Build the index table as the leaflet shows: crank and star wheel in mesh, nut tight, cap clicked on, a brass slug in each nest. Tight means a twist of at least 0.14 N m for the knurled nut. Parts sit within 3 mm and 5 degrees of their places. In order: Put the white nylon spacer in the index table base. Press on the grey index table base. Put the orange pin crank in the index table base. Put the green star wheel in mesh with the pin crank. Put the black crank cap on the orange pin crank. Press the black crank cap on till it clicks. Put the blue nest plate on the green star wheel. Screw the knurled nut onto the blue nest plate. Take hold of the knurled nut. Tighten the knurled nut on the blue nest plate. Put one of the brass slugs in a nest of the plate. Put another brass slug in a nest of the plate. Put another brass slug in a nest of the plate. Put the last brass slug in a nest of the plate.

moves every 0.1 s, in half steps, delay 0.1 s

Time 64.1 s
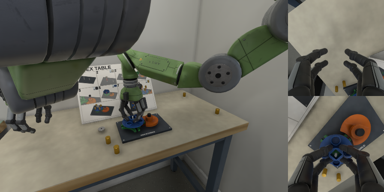C522 R485579381500600501591501460015t519485646i518516646m482517646r482483646e552522341 L399567352500600500514500599043t518530646i518470646m482470646r482530646e457513302

Ri503482493m502481492r502520492
Ri503482493m503481492r503520492
Rt499509496i502486495m502485494r502516494
Rt500503499i501495499m501495499r501505499
Rt500499500i500501500m500501500r500499500
Rt500499500i500501500m500501500r500499500
R503500500t500498500i500502500m500501500r500499500
Rt500498500i500502500m500502500r500498500
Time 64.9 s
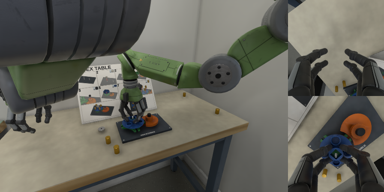C522 R485580381500600501591501459018t519483646i518518646m482519646r482481647e552522341 L399567352500600500514500599043t518530646i518470646m482470646r482530646e457513302

Rt500494500i500506500m500505500r500495500
Rt499486500i500513500m500513500r500488500
Rt499485500i500515500m500515500r500485499
Ri500511500m500510500r500489500
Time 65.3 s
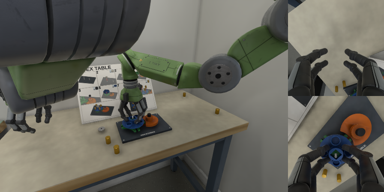C522 R485580381500600501591501459037t518473646i518526646m482527646r482474647e552522341 L399567353500600500514500599043t518530646i518470646m482470646r482530646e457513302

Rr500493500
Ri500505500m500503500r500496500
Rt500498501m500503501
Ri500503501
R503498500t501499501r500498501
R503488500i500502501r500499501
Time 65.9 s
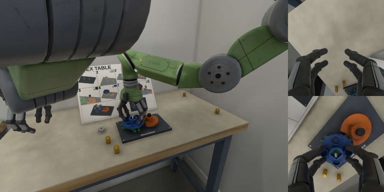C522 R485579381500600501591501459053t518465647i518534646m482534646r482465646e552522341 L399567352500600500514500599043t518530646i518470646m482470646r482530646e457513302

R501474498r500501500
R485456496498490499500t500501500i500499500m500499500r500502500
R465448492498476499500
R433468487500458500500i500498500
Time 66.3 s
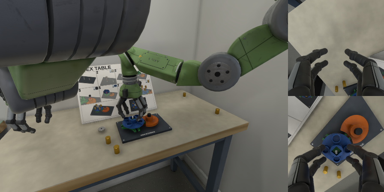C522 R484574380500600501593500462055t519465647i518536647m482535647r482465647e551520341 L399567353500600500514500599043t518530646i518470646m482470646r482530646e457513302

R406498483500440500500r500501500
R393514480500432500500
R393522480499434502500
R410532484500442503500
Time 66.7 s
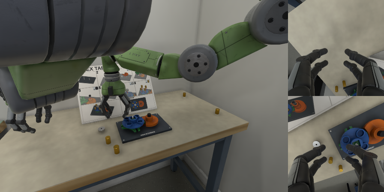C522 R465572377501600500600499501053t519466647i518534647m482534647r482466647e535514345 L399567353500600500514500599043t518530646i518470646m482470646r482530646e457513302

R433538487500456503500
R465536492499474504500
R490528497
R501516498
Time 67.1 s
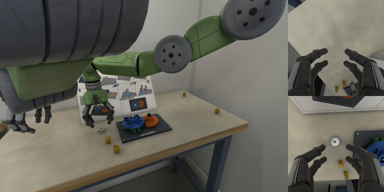C522 R450580375501600500594499534052t519466647i518534647m482534647r482466647e522509348 L399567352500600500514500599043t518530646i518470646m482470646r482530646e457513302

hold
R503500500502500501500
hold
hold
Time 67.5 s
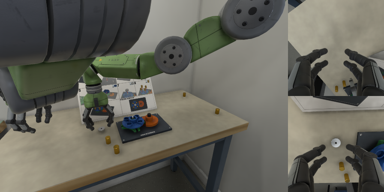C522 R450582375500600500594500535052t519466647i518534647m482534647r482466647e522510348 L399567353500600500514500599043t518530646i518470646m482470646r482530646e457513302

hold
hold
hold
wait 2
R503498500
